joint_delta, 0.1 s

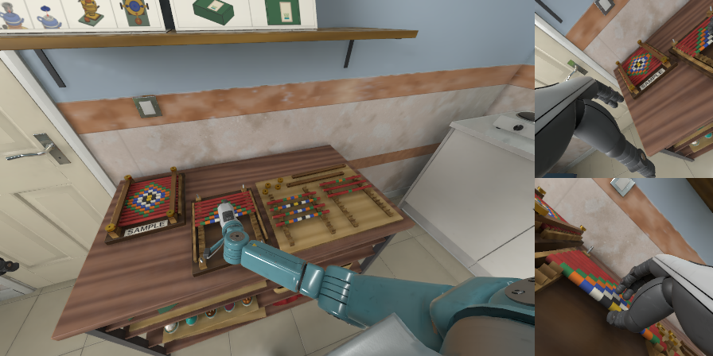R joints 29 2 -46 71 -49 -48 77, 598 -47 854, 56 -4 -83, 83 -7 56, 29, tips 15 26 124, 23 69 125, 6 70 125. L joints 119 93 -104 143 68 -73 52, 367 336 1105, 0 0 -100, -100 0 0, 96, tips 15 12 123, 21 -106 124, 4 -106 125. Torso joints 366. Base. Head -22 41. Camera 127 -31 1431, 70 -28 -65, -37 -93 0

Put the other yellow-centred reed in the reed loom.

R499520514578570465419498t500499500i500499500m500498500 L500500500500500500501500 B500500500 E500500
